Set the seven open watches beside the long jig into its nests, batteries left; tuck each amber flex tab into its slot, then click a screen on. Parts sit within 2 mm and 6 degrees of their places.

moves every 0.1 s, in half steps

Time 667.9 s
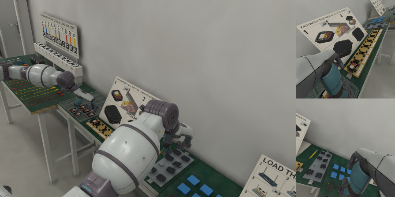C529 R539648414499600501583500556022t524529633i525587635m508555593e452630312 L416704552504598482401501485029t524476634i524408635m509446593e277656584

L472502520494536501500
L473502518494536501500
L472502520497536501500
L470502519496536502500
L470500519496536502500
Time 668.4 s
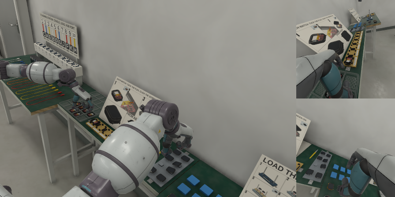C529 R539648414499600501583500556022t524529633i525587635m508555593e452630312 L409704557498598480401501515029t524476634i524408635m509446593e272654584

L473500518496536502500e502496501
L473502518496536502500e506498502
L472502517496536502500e513502502
L472502517495536504500
L473500518497536505500
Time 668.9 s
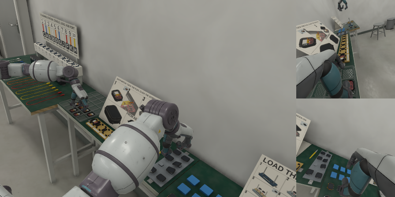C529 R539648414499600501583500556022t524529633i525587635m508555593e452630312 L401704561490597479412501547029t524476634i524408635m509446593e273654584

L473502515498536503500
L475508515498532503500
L478518514499528504500
L484528509499520504500
L489530505499514504500
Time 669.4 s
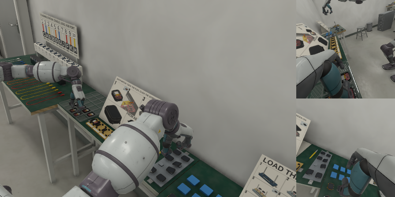C529 R539648414499600501583500556022t524529633i525587635m508555593e452630312 L394708565483597482428500570029t524476634i524408635m509446593e277657584

L495520504
hold
L500502500500500500500
hold
L501502498t500499500i500501500
L508512491
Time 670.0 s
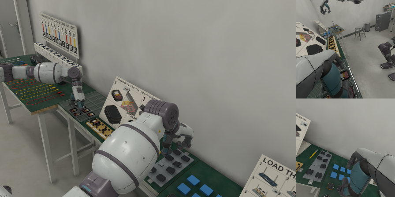C529 R539648414499600501583500556022t524529633i525587635m508555593e452630312 L394710565482597482430500571029t524476634i524408635m509446593e278658584

L513522485t500497500i500503499m500500498
L511522488t500499500i500501500m500500501
L505516496i500501500m500500501
L500512500m500500501e497496501
L498510499
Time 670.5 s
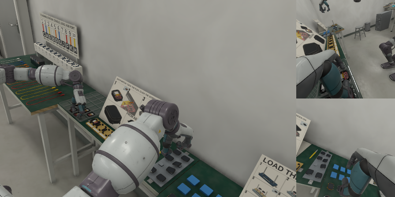C529 R539648414499600501583500556022t524529633i525587635m508555593e452630312 L396714563481597482430500571026t524474633i525410635m509446593e280660584

hold
L499508502
hold
hold
hold
Lt500498500i500501500
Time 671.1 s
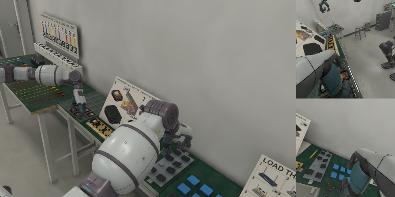C529 R539648414499600501583500556022t524529633i525587635m508555593e452630312 L396715563482597482430500571026t524474633i525410635m509446593e280659584

Lt500495500i500505500
hold
hold
Li500504501
Lt499498501i500504501
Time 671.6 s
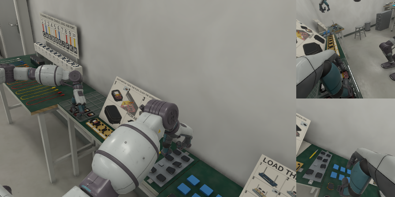C529 R539648414499600501583500556022t524529633i525587635m508555593e452630312 L396715564482597482430500571019t525470633i525415635m509446593e280659584

Li500504501
Lt499497500
Li500501500
Lt500498499i501503499m500500499
Lt500496499i501505498m500500496
Lt500494498i501508497
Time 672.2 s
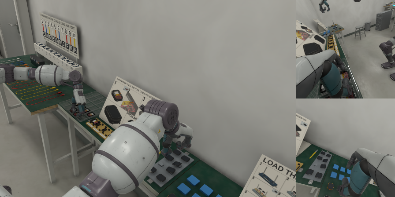C529 R539648414499600501583500556022t524529633i525587635m508555593e452630312 L396715564482597482430500571016t525468633i526418636m509446592e280659584

Lm500500496
Lm500500496
L498506499m500500496
L498498499
L501490498m500500496
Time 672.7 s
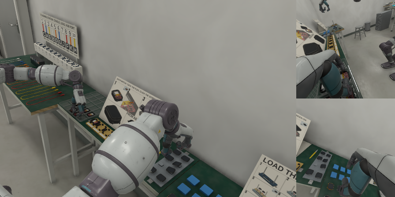C529 R539648414499600501583500556022t524529633i525587635m508555593e452630312 L396714563481597482430500571016t525468634i526418636m509446585e280659584

L503482499t500496498i501507497m500500496
L507482500t500497499i500502499
L525490502t500501501i499495502m500501509
L542498507t500501502m500500511
L535504505m500500509
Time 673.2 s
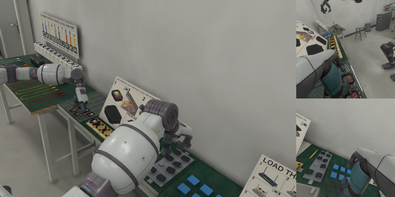C529 R539648414499600501583500556022t524529633i525587635m508555593e452630312 L401711564482597482430500571009t525464632i526421634m509447589e285660584

hold
hold
hold
L498480499t500503500i500497501m500499501
L494462501t500506501i499493500
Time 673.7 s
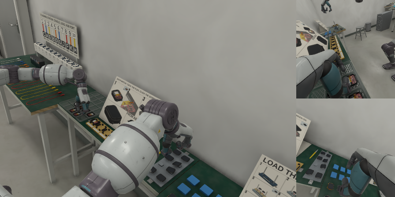C529 R539648414499600501583500556022t524529633i525587635m508555593e452630312 L403711564481597482430500571011t525464634i526420635m509446592e287660584

L474468502t500508500i499492500
L453488505500498500500
L455510506t500503499
L473524504
L490522500
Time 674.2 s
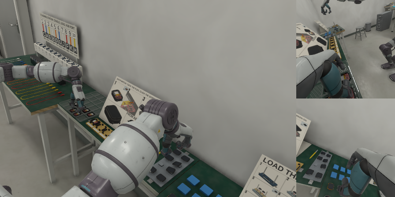C529 R539647414499600501583500556022t524529633i525587635m508555593e452630312 L394708565482597482429500570023t524472633i525412635m509445593e278658584

hold
hold
hold
L506512495
L512524489500502500500
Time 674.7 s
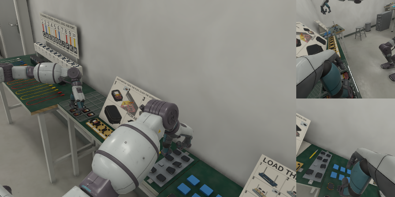C529 R539648414499600501583500556022t524529633i525587635m508555593e452630312 L394710565482597482429500571023t524472633i525411635m509445593e278658584

L511524491
L505516496
L500512500
L498510499
L500506500
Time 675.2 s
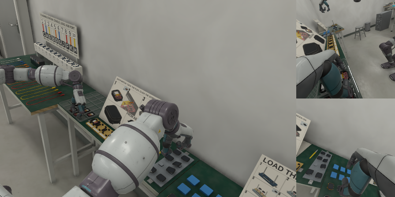C529 R539648414499600501583500556022t524529633i525587635m508555593e452630312 L396715563482597482430500571023t524472633i525412635m509445593e280661583

hold
hold
hold
Lt500499501i500501501
Lt499495501i500504501
Lt500495500
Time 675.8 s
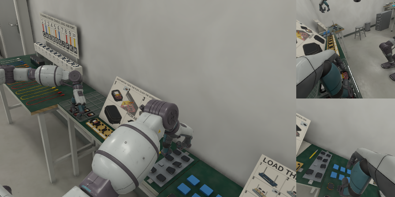C529 R539648414499600501583500556022t524529633i525587635m508555593e452630312 L396715563482597482430500571022t525471633i525413635m509445593e280661584

Li501505500
Li501504500
Lt500498500
Lt500502500i500501500
Lt500499499i500503498m500500497
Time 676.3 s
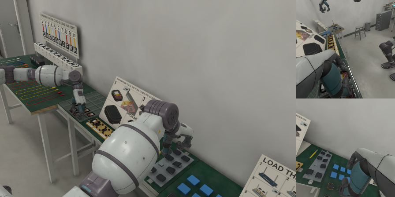C529 R539648414499600501583500556022t524529633i525587635m508555593e452630312 L396715563482597482430500571017t525468633i526417635m509445593e280661583

Lt500496499i501506498m500501496
Lt500495499i501506498
Lt500494499i501507498m500500496
Lt500494498i501508497m500500496
Lm500500496
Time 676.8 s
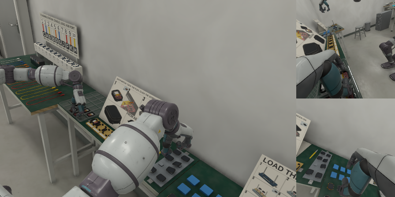C529 R539648414499600501583500556022t524529633i525587635m508555593e452630312 L396715563482597482430500571016t525468633i526417635m509446587e280661583

L498496499m500500496e501490503
L500488500
L502482501t500495498i501507498m500500496
L507482500t500498500m500500496
L525490502t499501502i499495503m500500508
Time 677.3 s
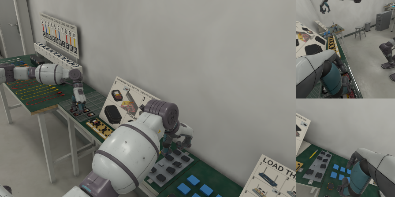C529 R539648414499600501583500556022t524529633i525587635m508555593e452630312 L397711563482597482430500571007t525462632i527424633m509446581e280659584

L543498505t499502502m500500508
L531502504m500500508
Lm500499505
L500498500
L498498499
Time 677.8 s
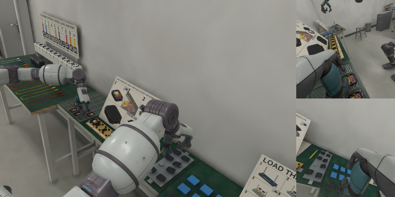C529 R539648414499600501583500556022t524529633i525587635m508555593e452630312 L402711564482597482430500571011t524464633i526420635m509445593e286661584

L500488500t500503500i499497500m500500501
L499470502t500507501i499493500
L483468503500498500500t500508500i499492500
L462482503500496500500
L456504504500496500500
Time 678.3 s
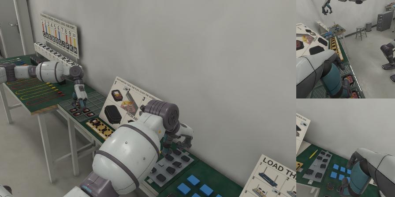C529 R539648414499600501583500556022t524529633i525587635m508555593e452630312 L398706564482597482429500570023t524472634i525412636m509446593e281658584

L469522503
L484524502
hold
hold
hold
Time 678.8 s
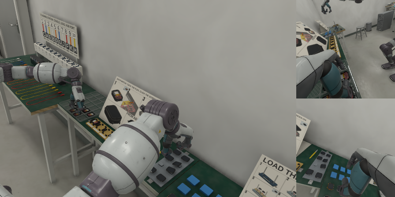C529 R539648414499600501583500556022t524529633i525587635m508555593e452630312 L394710565482597482428500570024t524473633i525411636m509446593e277658584

L500502500
L506514495
L512524489
L510522490
L503516495
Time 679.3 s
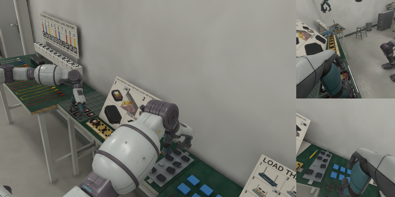C529 R539648414499600501583500556022t524529633i525587635m508555593e452630312 L396714563482597482428500570024t524473633i525411636m509446593e279660584

L501514498
L500512500
hold
hold
Lt500498500i500501500
Lt500495500i500505500
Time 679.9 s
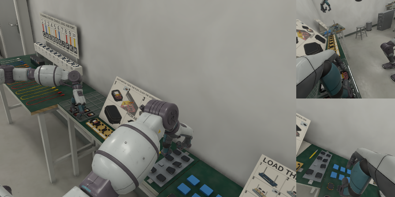C529 R539648414499600501583500556022t524529633i525587635m508555593e452630312 L396715563482597482428500570024t524473633i525412635m509446593e279661583

hold
Li501504500
Li501504501
Lt500498501
Lt500499500i499500500
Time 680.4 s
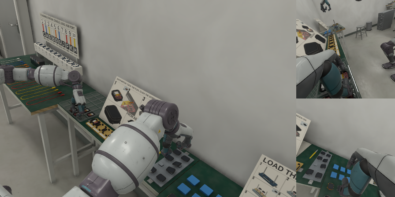C529 R539648414499600501583500556022t524529633i525587635m508555593e452630312 L396715563482597482428500569017t524469633i526418635m509446593e279661583

Li500501499m500500499
Lt500497499i500504498m500501496
Lt500495498i501507497
Li501507498m500500496
Lt500494498i501508497m500500496
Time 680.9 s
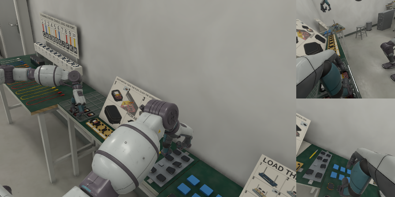C529 R539648414499600501583500556022t524529633i525587635m508555593e452630312 L396715563482597482428500570016t525468633i526417635m509446589e279661583

Lm500500496
Lm500500496
hold
Lm500500496
L502496501
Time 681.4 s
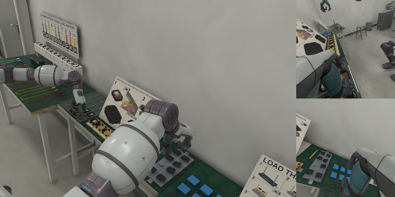C529 R539648414499600501583500556022t524529633i525587635m508555593e452630312 L396715563482597482428500570016t525468633i526417635m509446583e279661583

L505488503m500500496e505490503
L507482505t500495498i501507498m500499497
L508482503t500497499i501505499
L523488501t499498499i500504499m500499500
L539496503
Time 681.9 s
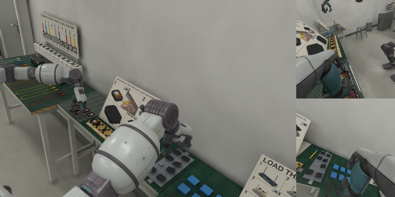C529 R539648414499600501583500556022t524529633i525587635m508555593e452630312 L397711564482597482428500570016t525468634i526418636m509445579e281659584

L544506503i501504499m500500502
L537508503
L521506502502500501500
hold
Li500504498
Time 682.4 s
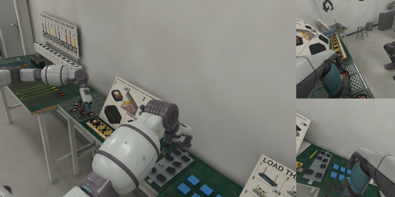C529 R539648414499600501583500556022t524529633i525587635m508555593e452630312 L406712565481597482428499570016t524468634i526418636m509445581e289662584

hold
Li500503499
Lt500499500i500501500
Lt500501500i501500500
Li500499500
Lt500502500
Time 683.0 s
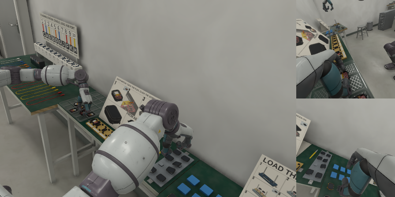C529 R539648414499600501583500556022t524529633i525587635m508555593e452630312 L406712565482597482428499570017t524468634i526417636m509445581e289662584

Li500498500
Lt500503500i499496500m500501505
Lt500501500m500501507
Lm500500507
Lm500500506
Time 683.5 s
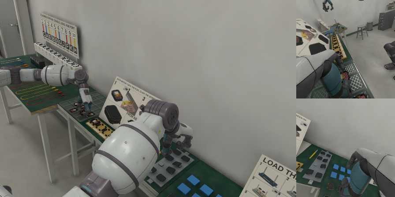C529 R539648414499600501583500556022t524529633i525587635m508555593e452630312 L406712565482597482428499570021t524471634i525413636m509446588e289662584

L502500501501500498500m500500505
L503504502507500490500
L504508505513500485500
L502506504511500488500
hold
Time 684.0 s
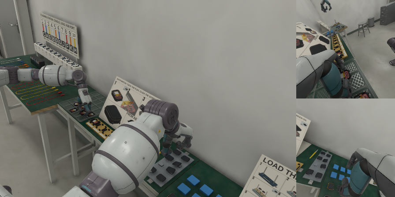C529 R539648414499600501583500556022t524529633i525587635m508555593e452630312 L407713566489599489428500570021t524471634i525413636m509446592e286662584

hold
Lt500498500i500503500
L500500500t500495500i501506500
hold
Lt500500499i500501499
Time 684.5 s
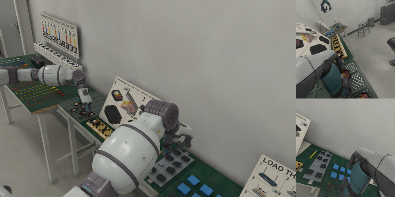C529 R539648414499600501583500556022t524529633i525587635m508555593e452630312 L407713566489599489428500570017t524468634i525416636m509446592e286662584

Lt500499499i500503498
Lt501498498m500500497
L500500500t501497499i501504499m500500496
L500494500
L500486500t500497499m500500497
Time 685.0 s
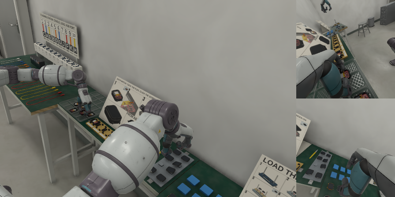C529 R539648414499600501583500556022t524529633i525587635m508555593e452630312 L407713566489599489428500570017t524468633i526417635m509446589e286662584

L500480500m500500497
L500478500
L500486500
hold
hold
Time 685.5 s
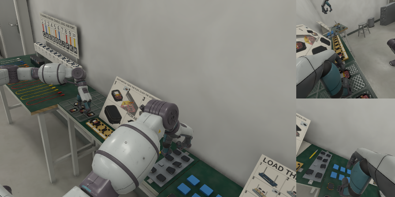C529 R539648414499600501583500556022t524529633i525587635m508555593e452630312 L407709566489599489428500570016t524468633i526417636m509446586e286661584

L504482498500496500500t500496499i500505498m500499498e501488503
L509466494500490500500t500495499i500506498m500499497e495482504
L515470486500480500500
L520486477500472500500t500494498i501507498m500500497
L527494475498466499500
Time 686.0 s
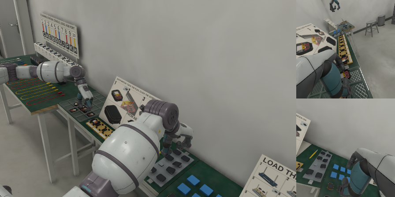C529 R539648414499600501583500556022t524529633i525587635m508555593e452630312 L411704562491599487417500556017t524468634i525417636m509445582e285658585

L528498473499464497500t500492497i501508497m500499497
L529500471501462498500
L529500471501462498500
L529500471499462497500
L529500471499462497500e502494501
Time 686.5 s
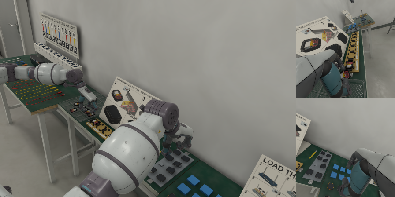C529 R539648414499600501583500556022t524529633i525587635m508555593e452630312 L419704554497599484403501524017t524468634i525417636m509444580e284658585

L527500470501462498500
L530498470501462498500
L529502469501462498500
L529500471501462498500
L529500471501462498500m500500499
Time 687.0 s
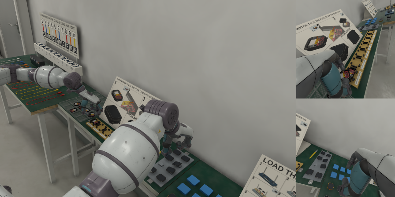C529 R539648414499600501583500556022t524529633i525587635m508555593e452630312 L427704547503599484401501489017t524468634i525417636m509444580e289659585

L529500471501462498500
L527500470501462498500
L529500469501462498500
L530500470501462498500e555518494
L530500470503464499500
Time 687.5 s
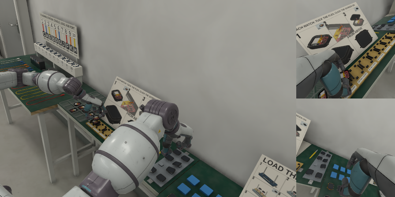C529 R539648414499600501583500556022t524529633i525587635m508555593e452630312 L435704539509599486411502455017t524468634i525417636m509444579e300665583

L530500470503464499500
L529502469502462501500
L526508472502466501500
L521516476503470499500
L515528481502478501500
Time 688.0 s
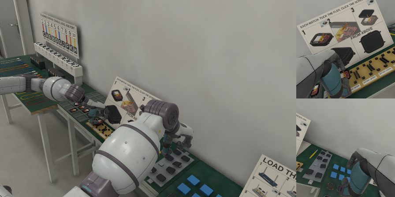C529 R539648414499600501583500556022t524529633i525587635m508555593e452630312 L442706532514598489429502430017t524468634i525417636m509444579e317671579

L511532488502486501500e526518486
L506522495e514508493
Le504502498
hold
hold
